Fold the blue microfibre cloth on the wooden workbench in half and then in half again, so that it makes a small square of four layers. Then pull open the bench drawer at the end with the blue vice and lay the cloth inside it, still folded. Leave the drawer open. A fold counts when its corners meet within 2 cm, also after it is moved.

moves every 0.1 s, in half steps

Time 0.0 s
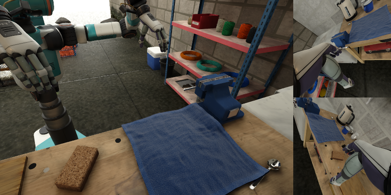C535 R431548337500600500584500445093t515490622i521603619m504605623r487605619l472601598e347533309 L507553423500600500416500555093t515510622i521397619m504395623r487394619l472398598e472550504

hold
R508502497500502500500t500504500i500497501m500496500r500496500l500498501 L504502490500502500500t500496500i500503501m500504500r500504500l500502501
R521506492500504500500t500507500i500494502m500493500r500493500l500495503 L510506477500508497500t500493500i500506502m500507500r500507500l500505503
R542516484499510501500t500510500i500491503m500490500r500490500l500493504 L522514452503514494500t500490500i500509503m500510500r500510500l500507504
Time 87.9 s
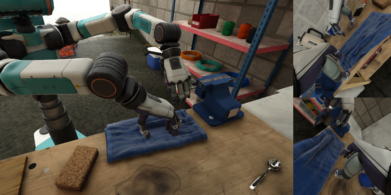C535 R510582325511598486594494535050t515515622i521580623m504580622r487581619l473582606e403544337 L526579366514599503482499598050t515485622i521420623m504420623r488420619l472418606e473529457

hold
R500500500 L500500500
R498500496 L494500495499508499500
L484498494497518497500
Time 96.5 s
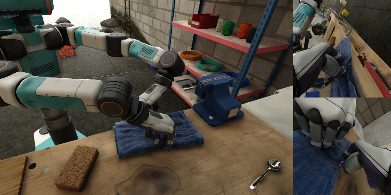C535 R512597326511598486595494531001t514546617i517561622m502561624r488554619l472556607e405552338 L503596349510593465589507544003t512467622i522449620m503449624r488453619l472450606e466553431

R499506499 L499508501
R500506497
hold
hold
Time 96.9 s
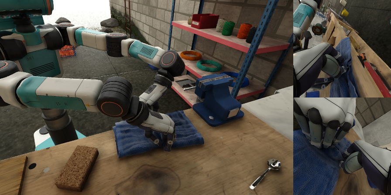C535 R512597326511598486595494531001t514546617i517561622m502561624r488554619l472556607e405552338 L502596349510593465589507544003t512467622i522449620m503449624r488453619l472450606e466553430

L500508500
hold
L499508501
hold
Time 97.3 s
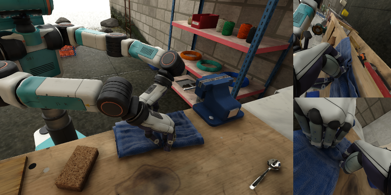C535 R512597326511598486595494531001t514546617i517561622m502561624r488554619l472556607e405552338 L503596349510593465589507544003t512467622i522449620m503449624r488453619l472450606e466553431

hold
hold
hold
hold
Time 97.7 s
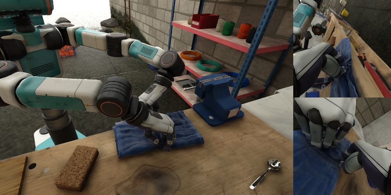C535 R512597326511598486595494531001t514546617i517562622m502561624r488554619l472556607e405552338 L502596349510593465589507544003t512467622i522449620m503449624r488453619l472450606e466553431

R500508497
hold
R500506497
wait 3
R500498497 L500500500
R498490496 L500490500
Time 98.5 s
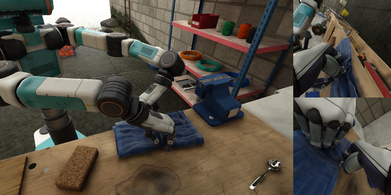C535 R512596326511598486595494531001t514546617i517561622m502561624r488554619l472556607e405552338 L502596349510593465589507544003t512467622i522449620m503449625r488453619l472450606e466553430

R500480497 L500480500t509458476
R499472499 L499472501
R499470501 L499470501
R500470500 L499472501
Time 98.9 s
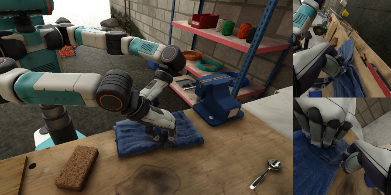C535 R512591326511598486595494531001t514546617i517562622m502561624r488554619l472556607e405549338 L503591349510593465589507544003t512467622i522449620m503449625r488453619l472450606e466551430

R500474500 L499476501
R497478503 L499478501
R497488500 L500488500
R498498496 L499496499
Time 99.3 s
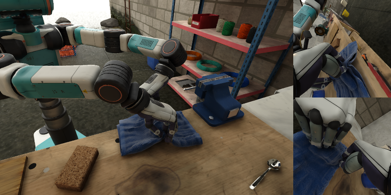C535 R512587327511598486595494532001t514546617i517562622m502561624r488554619l472556607e405547339 L503587349510593465589507544003t512467622i522449620m503449625r488453619l472450606e465548429

R500500497 L499500499
hold
hold
hold
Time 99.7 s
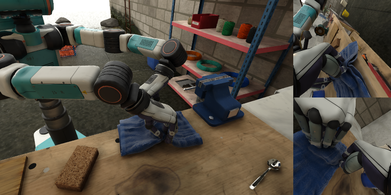C535 R512587326511598486595494531001t514546617i517562622m502561624r488554619l472556607e406547339 L503587349510593465589507544003t512467622i522449620m503449625r488453619l472450606e465548428

hold
R500498506 L500500506
L499500507
hold
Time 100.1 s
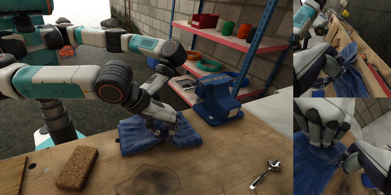C535 R512587326511598486595494531001t514546617i517562622m502561624r488554619l472556607e406547339 L503587350510593465589507544003t512467622i522449620m503449625r488453619l472450606e466549430

hold
hold
R499498501 L499498501
hold
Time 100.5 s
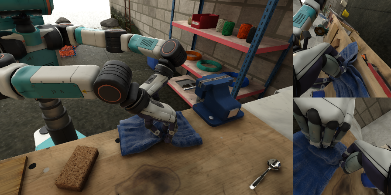C535 R512587326511598486595494531001t514546617i517562622m502561624r488554619l472556607e405547339 L502587349510593465589507544003t512467622i522449620m503449625r488453619l472450606e466549430

hold
L500498503
R500498503
R497486503 L497486503
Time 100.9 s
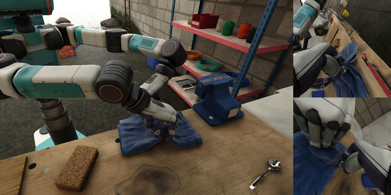C535 R512587327511598486595494531001t514546617i517562622m502561624r488554619l472556607e406547339 L503587350510593465589507544003t512467622i522449620m503449625r488453619l472450606e466549430

R493470502 L495470503
R489448503 L490448505
R486432504 L486434504499500499500
R479426503 L480428504
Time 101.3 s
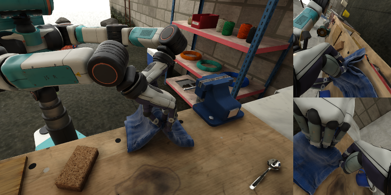C535 R510575327511598486595494531001t514546617i517562622m502561624r488554619l472556607e404542338 L500575350510593465589507544003t512467622i522449620m503449625r488453619l472450606e468544434

R473430503e476458481 L473430503497500500500e510464528
R463440496 L462440498e510464531
R450452493 L452452494e509478532
R443466489 L443464489497500500500e511488529
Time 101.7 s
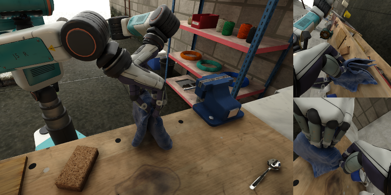C535 R501563326511598485595494531001t514546617i517562622m502561624r488554619l472556607e396535331 L491563349511593464589507544003t512467622i522449620m503449625r488453619l472450606e470537440

R440476486 L440474486e507488528
R446482489 L447480490
R457486491 L459488492
R476492497 L476492497
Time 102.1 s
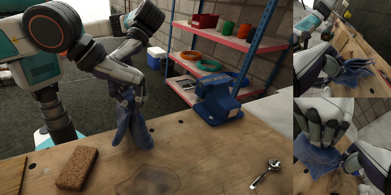C535 R490559324511598485595494531001t514546617i517562622m502561624r488554619l472556607e385533322 L481559347511592463589507545003t512467622i522449620m503449625r488453619l472450606e471535445

hold
L499500499
R500500497
L499498499499500499500
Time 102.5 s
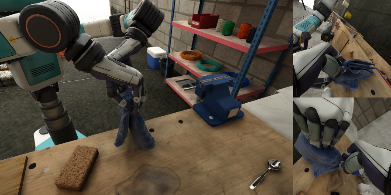C535 R490559324511598486595494531001t514546617i517561622m502561624r488554619l472556607e384533322 L481559347511592463589508544003t512467622i522449620m503449625r488453619l472450606e471535445

hold
hold
hold
hold
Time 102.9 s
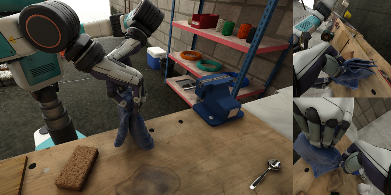C535 R490559324511598486595494531001t514546617i517561622m502561624r488554619l472556607e384533322 L481559347511592462589507544003t512467622i522449620m503449625r488453619l472450606e471535445

hold
hold
hold
hold
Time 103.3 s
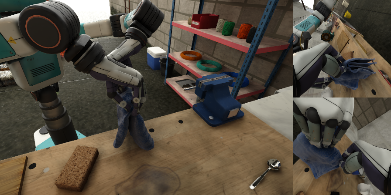C535 R490559323511598486595494531001t514546617i517561622m502561624r488554619l472556607e384533322 L481559346511592462589507544003t512467622i522449620m503449625r488453619l472450606e471535445

hold
R500500503 L500500503
R502500504 L502500504
hold
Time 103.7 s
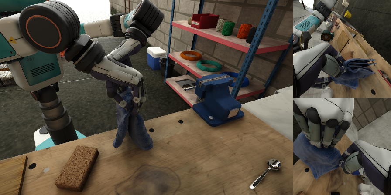C535 R490559324511598486595494531001t514546617i517562622m502561624r488554619l472556607e384533322 L481559347511592462589507544003t512467622i522449620m503449625r488453619l472450606e471535445

hold
hold
hold
hold
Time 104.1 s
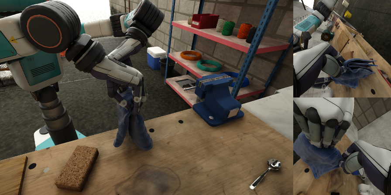C535 R490559324511598486595494531001t514546617i517562622m502561624r488554619l472556607e384533322 L481559347511592462589507544003t512467622i522449620m503449625r488453619l472450606e471535445

hold
hold
hold
hold
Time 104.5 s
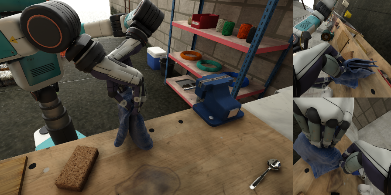C535 R490559324511598486595494531001t514546617i517562622m502561624r488554619l472556607e384533322 L481559347511592462589507544003t512467622i522449620m503449625r488453619l472450606e471535445

hold
hold
R496496499
L497498500
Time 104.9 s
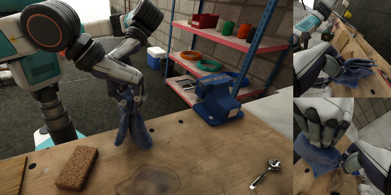C535 R490559324511598486595494531001t514546617i517562622m502561624r488554619l472556607e384533322 L481559347511592462589507544003t512467622i522449620m503449625r488453619l472450606e471535446

R499500499 L499500499
R499500501
hold
R499498499 L500498500
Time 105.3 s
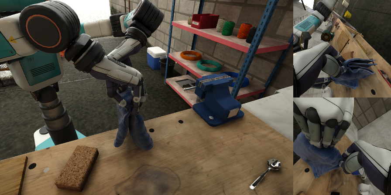C535 R490559324511598486595494531001t514546617i517561622m502561624r488554619l472556607e384533322 L481559347511592462589507544003t512467622i522449620m503449625r488453619l472450606e471535445

hold
hold
R500498503
hold
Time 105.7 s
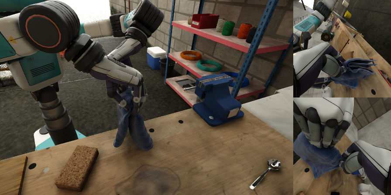C535 R490559324511598486595494531001t514546617i517561622m502561624r488554619l472556607e384533322 L481559347511592462589507544003t512467622i522449620m503449625r488453619l472450606e471535445

hold
hold
hold
hold
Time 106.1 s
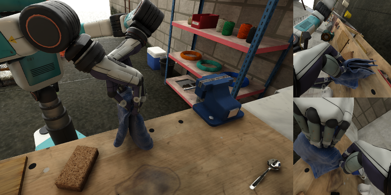C535 R490559324511598486595494531001t514546617i517561622m502561624r488554619l472556607e384533322 L481559347511592462589507544003t512467622i522449620m503449625r488453619l472450606e471535445

hold
hold
hold
hold
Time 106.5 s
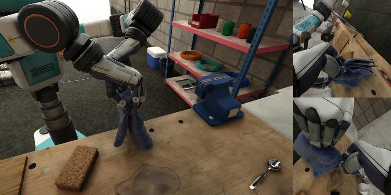C535 R489559324511598486595494531001t514546617i517561622m502561624r488554619l472556607e383533322 L480559347511592462589507544003t512467622i522449620m503449625r488453619l472450606e471535445

hold
L500500503
R500498503 L500498503
hold
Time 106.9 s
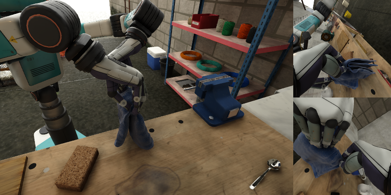C535 R490559324511598486595494531001t514546617i517561622m502561624r488554619l472556607e384533322 L481559347511592462589507544003t512467622i522449620m503449625r488453619l472450606e471535445

hold
hold
L497498500
hold
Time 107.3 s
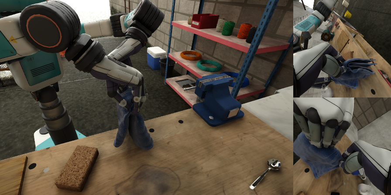C535 R490559324511598486595494531001t514546617i517562622m502561624r488554619l472556607e384533322 L481559347511592462589507544003t512467622i522449620m503449625r488453619l472450606e471535445

hold
hold
hold
hold
